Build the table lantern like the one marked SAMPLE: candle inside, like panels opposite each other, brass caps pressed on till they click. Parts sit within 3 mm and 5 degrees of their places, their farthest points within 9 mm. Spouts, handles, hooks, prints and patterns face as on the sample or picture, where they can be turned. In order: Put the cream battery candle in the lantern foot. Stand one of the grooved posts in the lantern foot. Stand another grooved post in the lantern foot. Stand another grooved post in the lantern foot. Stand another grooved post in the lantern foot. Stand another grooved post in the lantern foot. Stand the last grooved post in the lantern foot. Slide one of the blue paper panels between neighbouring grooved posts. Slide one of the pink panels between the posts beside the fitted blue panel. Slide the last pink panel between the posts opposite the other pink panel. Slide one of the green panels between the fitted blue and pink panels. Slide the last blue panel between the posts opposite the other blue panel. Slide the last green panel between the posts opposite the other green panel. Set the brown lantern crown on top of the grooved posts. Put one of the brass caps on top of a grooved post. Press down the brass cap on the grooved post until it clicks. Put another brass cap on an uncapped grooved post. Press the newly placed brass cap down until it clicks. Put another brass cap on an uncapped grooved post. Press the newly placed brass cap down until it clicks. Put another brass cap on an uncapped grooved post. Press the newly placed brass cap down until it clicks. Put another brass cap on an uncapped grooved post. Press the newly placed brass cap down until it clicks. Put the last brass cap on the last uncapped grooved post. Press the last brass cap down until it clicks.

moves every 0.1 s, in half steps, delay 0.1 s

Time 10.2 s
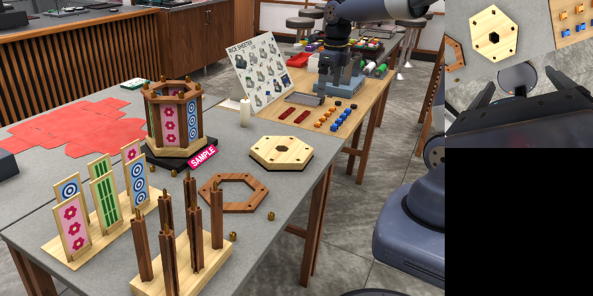C530 R582600510500600500558500582110e625516442

hold
R500496500
R500484500e500486500
R500470500e500468500
R502458501e500458500
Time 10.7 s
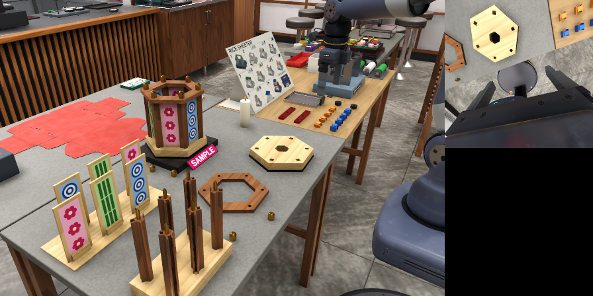C530 R582597510500600500558500581110e625515442

R503448499e501456498
R501448498e501456496
R500452500e501458498
R500456500e500458500
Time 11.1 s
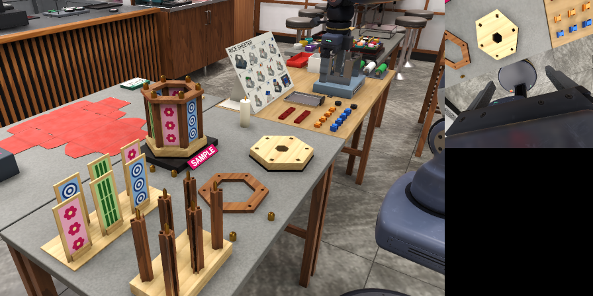C530 R582587510500600501558500581110e625506441

R503460499e500458500
R503460499e500458500
R502460501e500458500
R500460500e499458502
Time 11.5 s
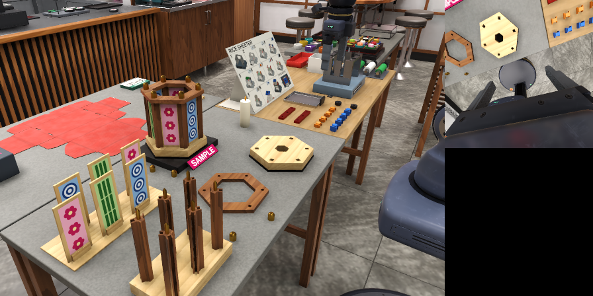C530 R582578510500600501558500581110e625496441

R500458500e500458500
R500460500e500460500
R503472499e499462504
hold
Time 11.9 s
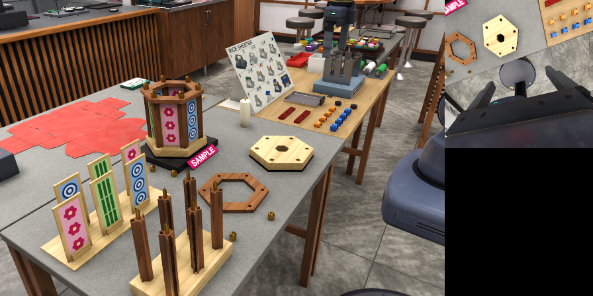C530 R582569510500600501558500581110e625488441

R500498500
hold
hold
hold
B501502500
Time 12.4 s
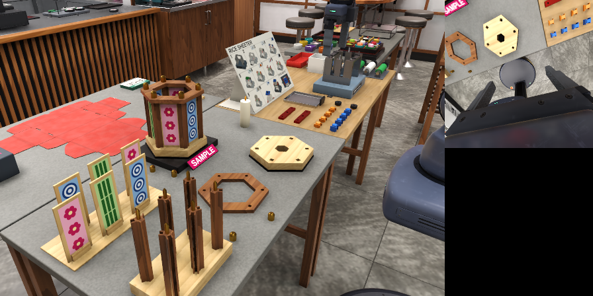C530 R582569510500600500558500581110e625485442

B506509502
B514519504
B521529506
B527538508
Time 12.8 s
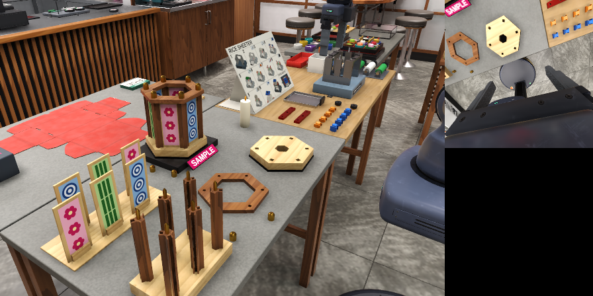C530 R577568509499600500557500582110e620485440

B532546510
B535550511
B536551511
B536550510
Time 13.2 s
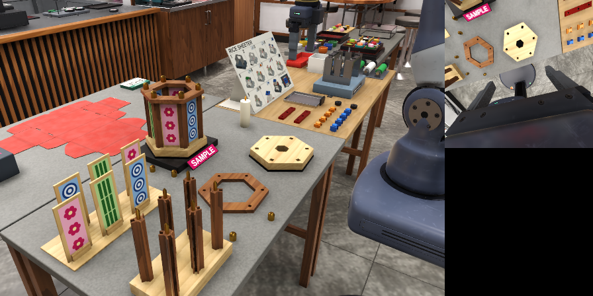C530 R552568499500600500555500583110e597485432

B535549510
B531545509
B526537508
B519527506
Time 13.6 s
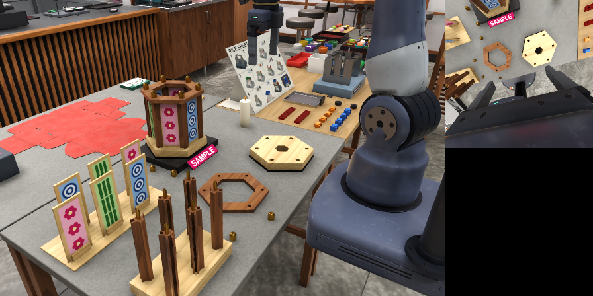C530 R525569487500600500553500585110e572485421

B512518504
B505507502
hold
hold
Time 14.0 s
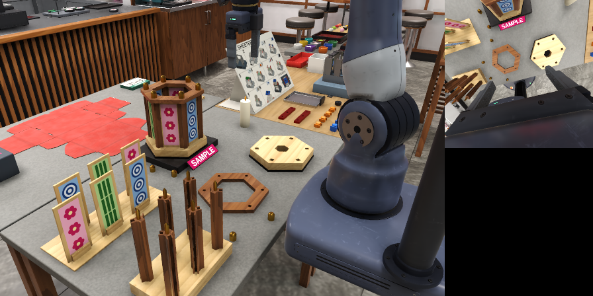C530 R514568482500600501551500586110e563485417

hold
hold
hold
hold
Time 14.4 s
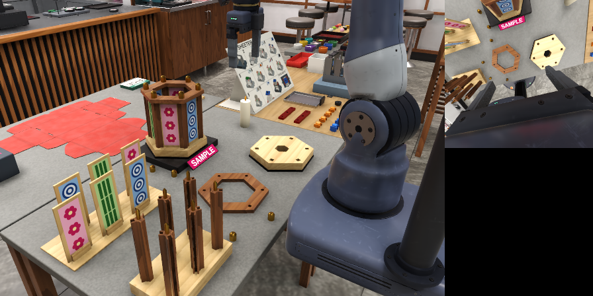C530 R515568482500600500551500586110e563485417

R501508513500500500460
R502518529501500503460
R503532553503500503460
R505542572502500505461
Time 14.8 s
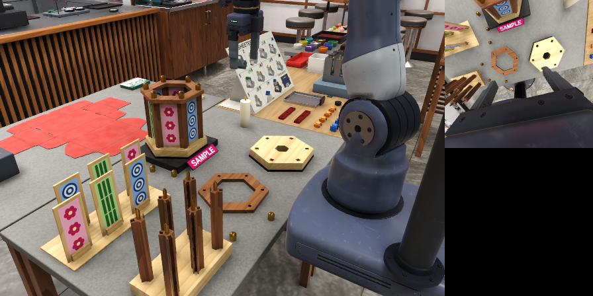C530 R515571487499600501551500586094e562485420

R506550586502500505500
R506552590504500506500
R504554589504500506500
R504554591504500506500
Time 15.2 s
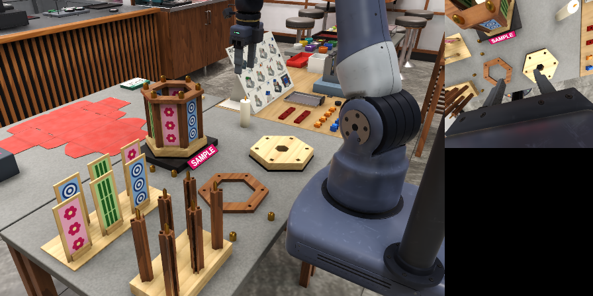C530 R516582505495600503551500586059e557490433

R504554591504500506500
R505552588504500506500
R505552588504500506500
R504552589507500505500
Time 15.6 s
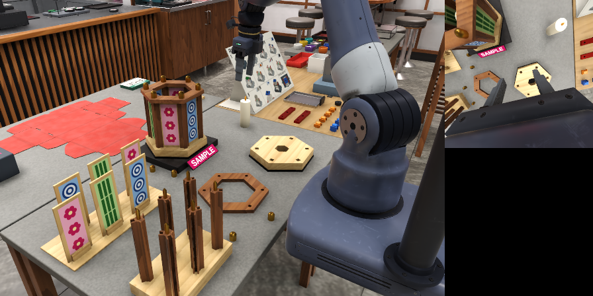C530 R517594525491599505551501586059e553500449

R504552589507500505500
R504552589504500506500
R504552589504500506500
R504552589504500506500
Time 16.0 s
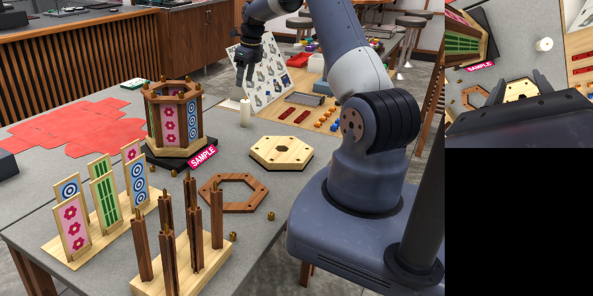C530 R517606545487599508551500586059e552514465

R504554589504500506500
R504552585504500506500
R503546570504500506500
R503540555
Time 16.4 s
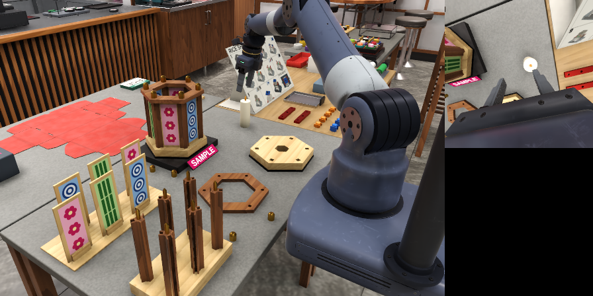C530 R518617564483598510551500586059e551534479

R502528535504500501500
R502518518
R500510506
R500506500
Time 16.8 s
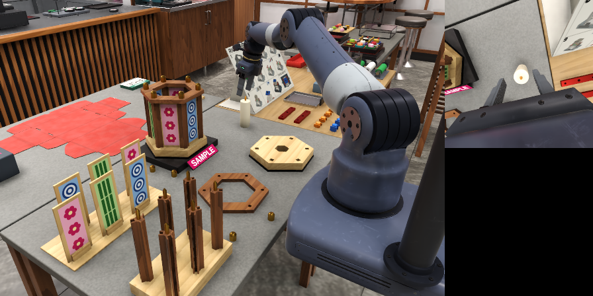C530 R518623571482598511551500586059e552548484

hold
hold
hold
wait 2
R503496497
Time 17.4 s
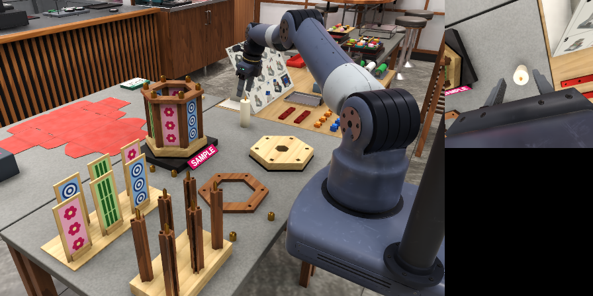C530 R518624571482598511551499586059e551548485

hold
R501496496
hold
hold
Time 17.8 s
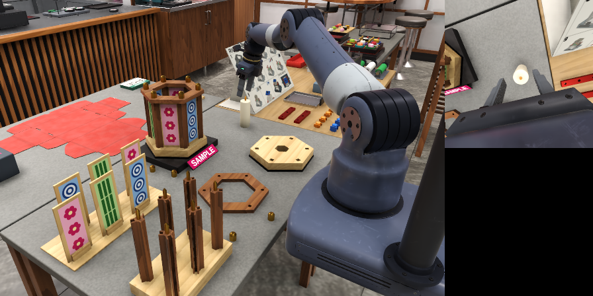C530 R518624571482598511551499586059e552548484

R506506496
R511518494499502502500
R508534495
R503546497
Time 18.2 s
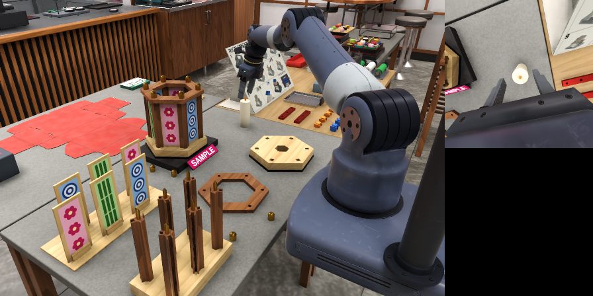C530 R520627570481598511552500585059e552547485

R501550496
R501538498
R501524498
R501512498
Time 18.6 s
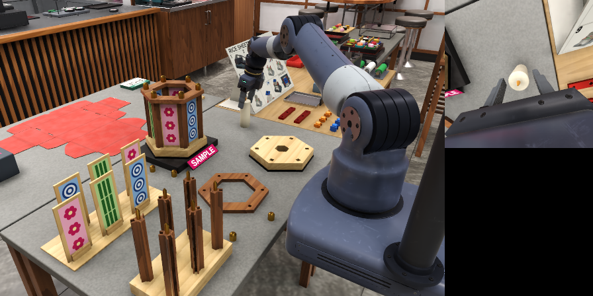C530 R520636570481598511552500585059e552552486

hold
R501500498
R501498498502500501460
R501498498502500501460
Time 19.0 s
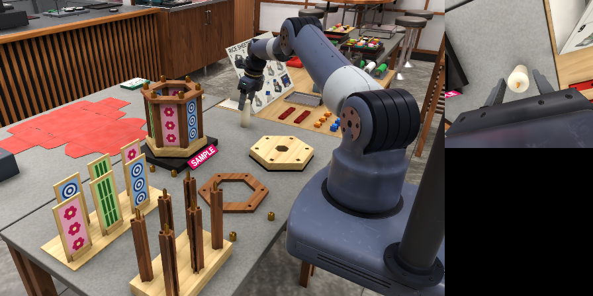C530 R520638570481598511552500585059e552553486

R501498498500500500460
R501498498500500500460
R501498498500500500460
hold
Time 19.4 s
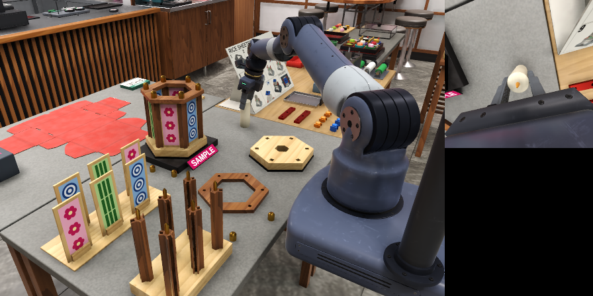C530 R520638570481598512552500585039e552553486

hold
hold
R501482498
R501462496
R504434489
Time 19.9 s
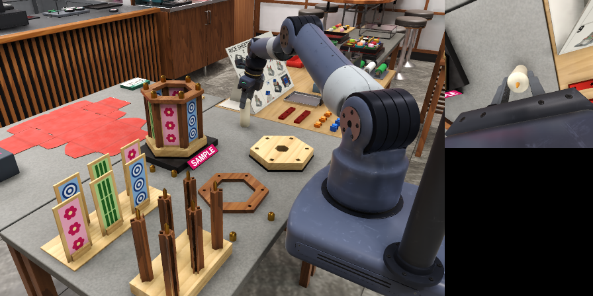C530 R520636570481598511552500585038e552552486

R510418478
R523430455
R536454428
R543476409
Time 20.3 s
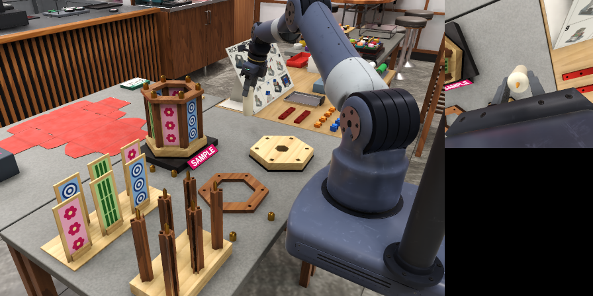C530 R523622563481597512552500585038e554537481

R546490402
R550498397
R550498397
R547498398
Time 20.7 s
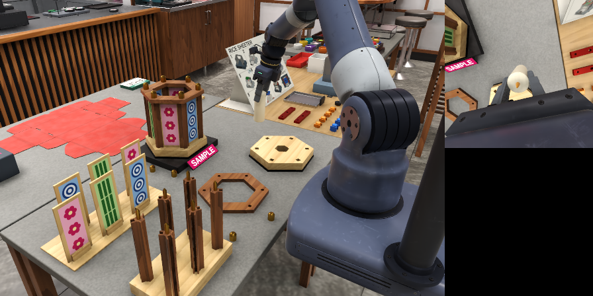C530 R533620543481597512552500585038e559516469

R547498398
R548500396
R545504404499500497500
R539518419
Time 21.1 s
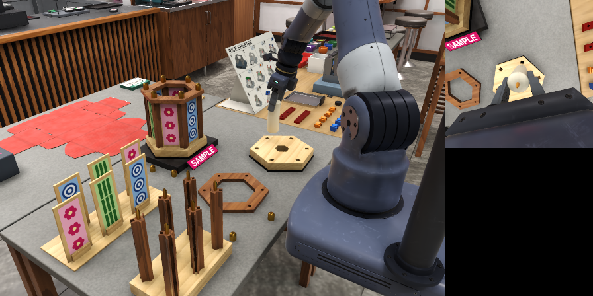C530 R543620521481597512552499585038e565503458

R528532442498500499500
R515532467
R507526488
R501516496
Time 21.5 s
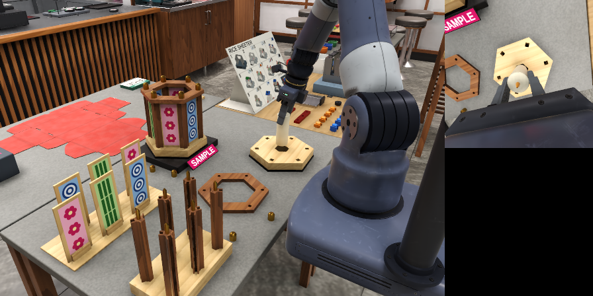C530 R549626511482598511552500585038e567500454

R501510498
hold
hold
hold
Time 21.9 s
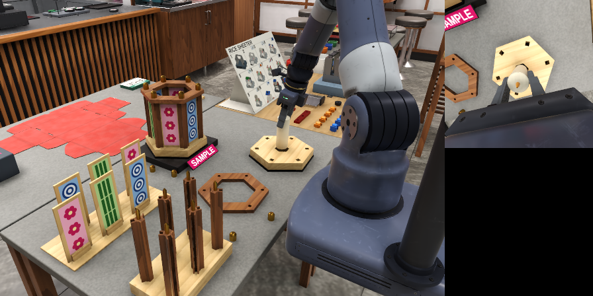C530 R549628511482598511552500585038e567502456

hold
hold
R500500500
hold
R500498500
hold
R500498500
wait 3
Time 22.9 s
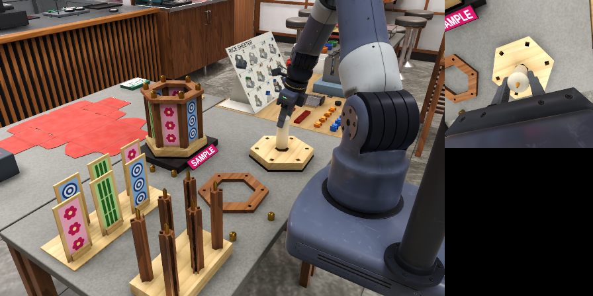C530 R549628511482598511552500585038e567502456

hold
R503502499
R503504499
R503504499499502502500
R503504499
R503508499
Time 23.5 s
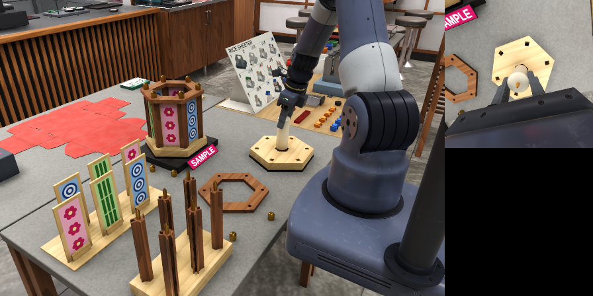C530 R549629511482598511552500585038e567502457

R501510498
R501512498
R501514498
R501520498
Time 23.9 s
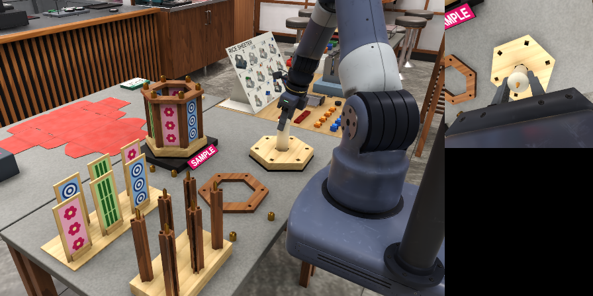C530 R549631511481598511553500585038e567504458

R500522500
R500520500
R501516498
R501508498
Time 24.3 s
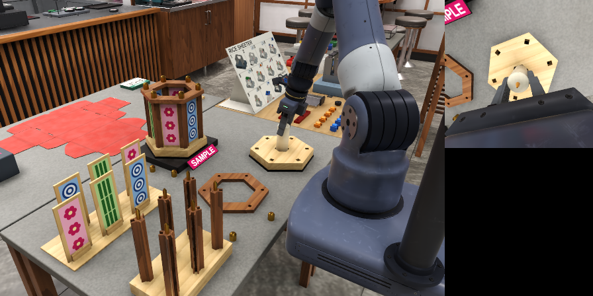C530 R549636511481598511553501585038e567506461

hold
R500504500498500499500
hold
hold
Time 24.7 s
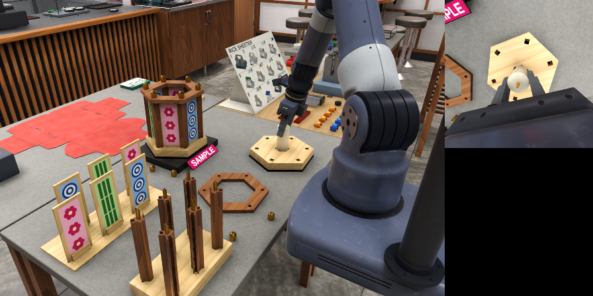C530 R549636511481598511553501585038e567507462

R499502497
R499500497500500500517
R501498498
hold
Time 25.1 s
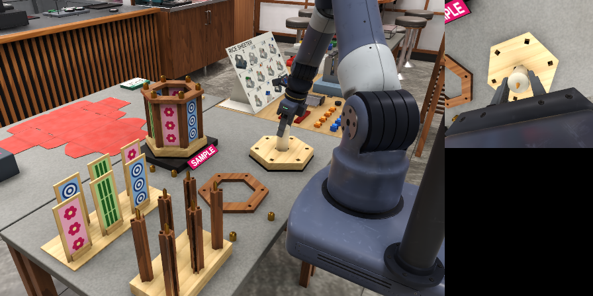C530 R549636511481598511553501585045e566507462

R500498500
hold
hold
hold
R501482498
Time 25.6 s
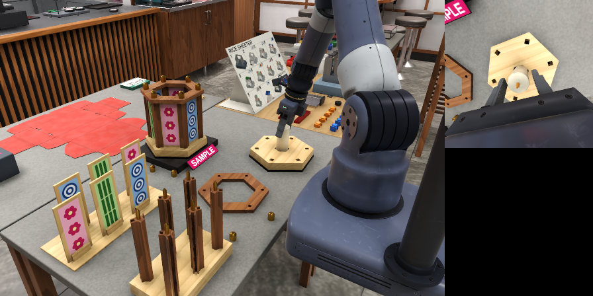C530 R549636511481598511553501585055e567507462

R501462498
R498440493
R494428487499500497500
R483438472
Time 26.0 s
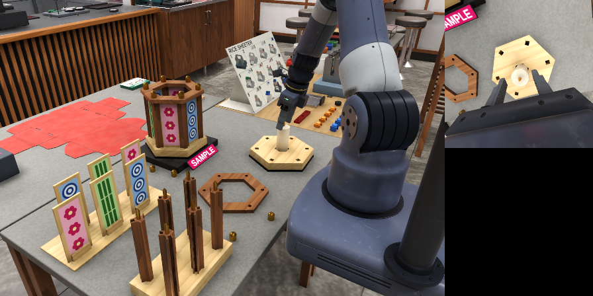C530 R549627510481598511553501585055e567502457

R474460456499500497500
R458472435497500497500
R448478418498500495494
R443480408498500495500
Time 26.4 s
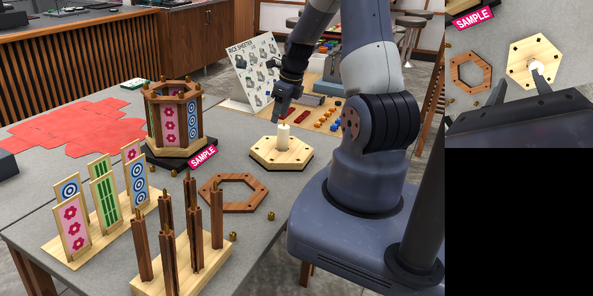C530 R542618499484598509553501585055e565495445

R443480408497500497500
R443480408497500497500
R443480408496498494500
R442482410
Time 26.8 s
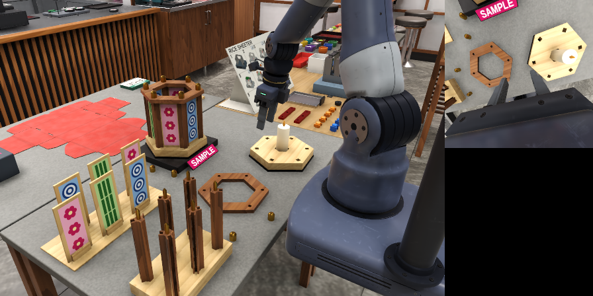C530 R529614479488599508553500585049e561489431

R442482410497500497500
R443480408495500496500
R444480410495500496500
R442482410497500497500
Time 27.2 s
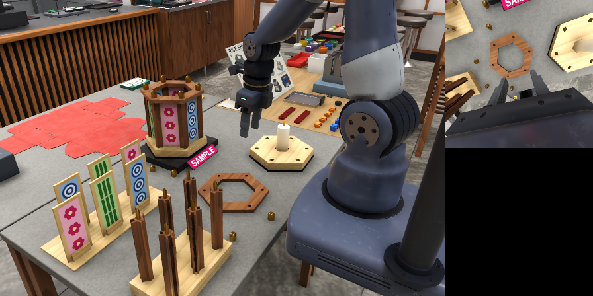C530 R517610459491599506552500585049e559486419

R441482407497500497500
R441480407495500496500
R441480409495500496500
R442480411497500497500
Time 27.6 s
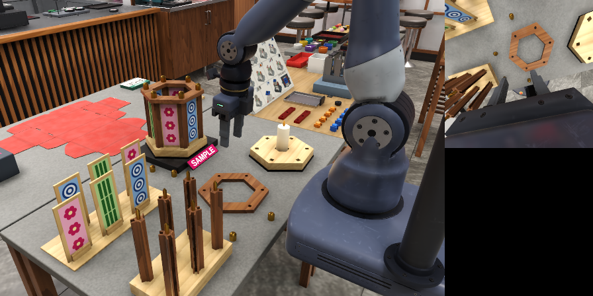C530 R504606439495600504553499585049e558485411

R441480409497500497500
R441480409495500496500
R441482409495500496500
R445488419495500496500
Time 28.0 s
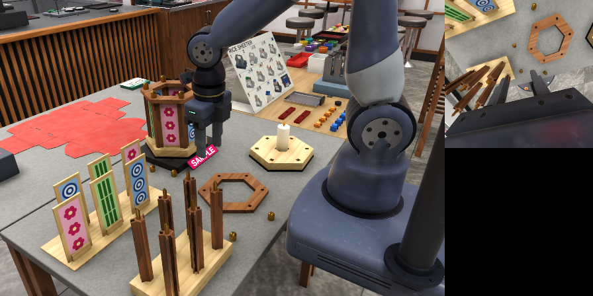C530 R492602419498600503553499585049e554485405

R455494432
R470504454496498499500
R485510477
R493512491498500499500
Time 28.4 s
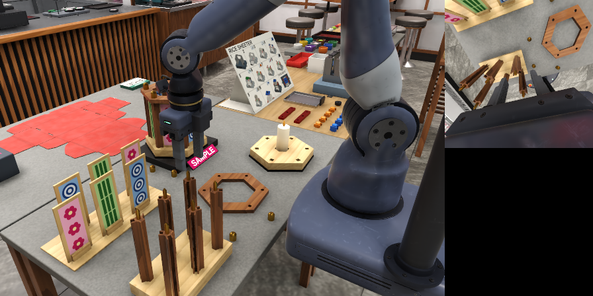C530 R484601406500600501552499585049e548487402

R497508497
hold
hold
hold
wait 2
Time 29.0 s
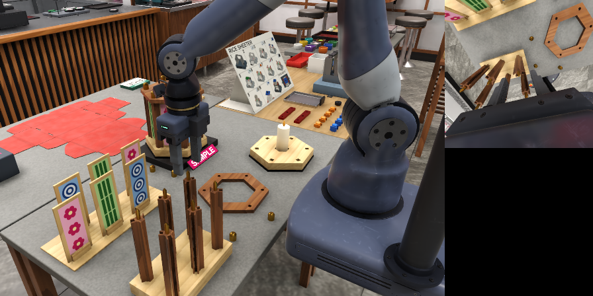C530 R483603405500600500552500585049e545487402

R503500503
hold
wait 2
R502510501
R502526501
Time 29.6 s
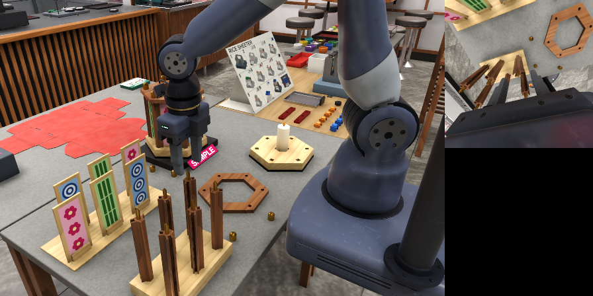C530 R483603405500600500552500585049e545487402

R502544501499502502500
R500554500
R502554501
R502546501
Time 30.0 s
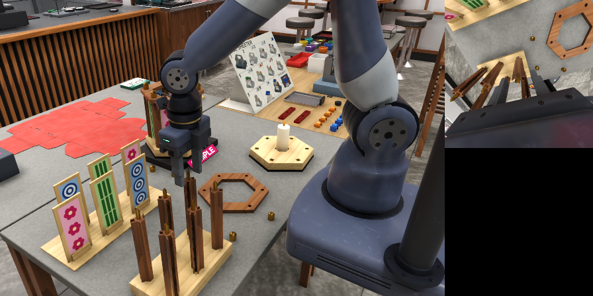C530 R483612405500600500553500585049e539490402

R502532501
R502518501
R502506501
hold
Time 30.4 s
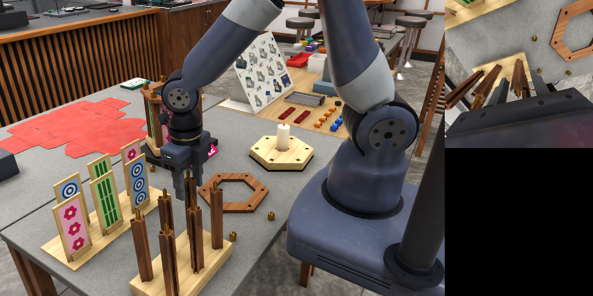C530 R483619405500600500553500585049e533493403

R502500501500500500460
R502500501500500500460
R502498501499500502460
R502498501499500502462
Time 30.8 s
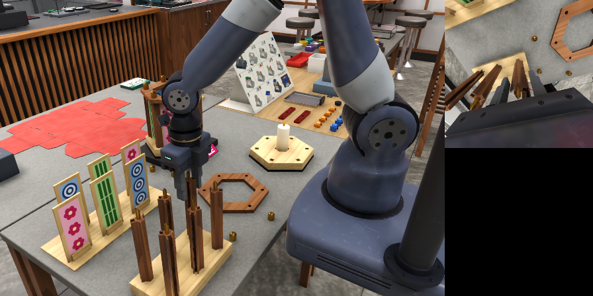C530 R483620405500600500553500585038e533493403

hold
hold
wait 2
R502484501
R503466503
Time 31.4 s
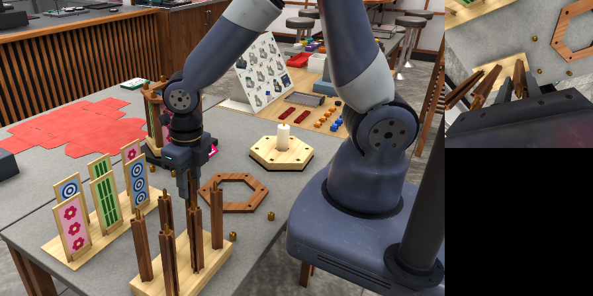C530 R483620405499600500553501585031e533493403

R505442508500502500500
R510426519500504500500
R522434543500506500500
R532456568501508498500
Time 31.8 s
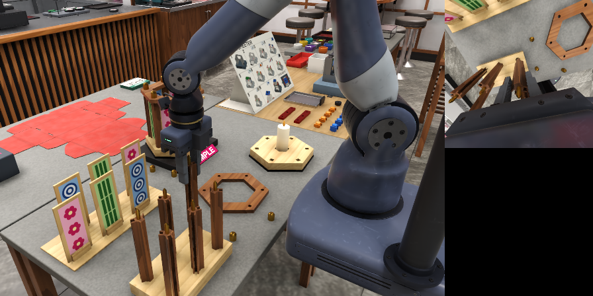C530 R484609407499600500554501584031e543488403

R540480586501510498500
R545494594500510500500
R548500599500510500500
R547500597503510499500
